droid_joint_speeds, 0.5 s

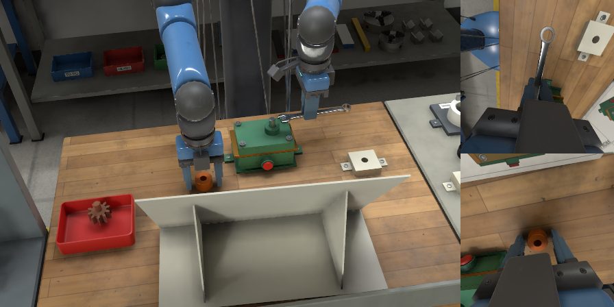R joints -10 28 57 0 -86 4, 588 -123 15, 0 0 -100, 11 -99 0, 56. L joints -14 6 103 0 -109 112, 453 123 87, -1 0 -100, 99 13 -1, 13. Torso joints 818. Base. Camera 1353 -45 839, -72 -1 -70, 2 100 -4

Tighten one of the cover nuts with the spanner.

[0.00, 0.00, 0.00, 0.00, 0.00, 0.00, 0.40, 0.02, 0.11, -0.14, 0.00, 0.03, -0.72, 1.00, 0.000, 0.000, 0.000, 0.000]
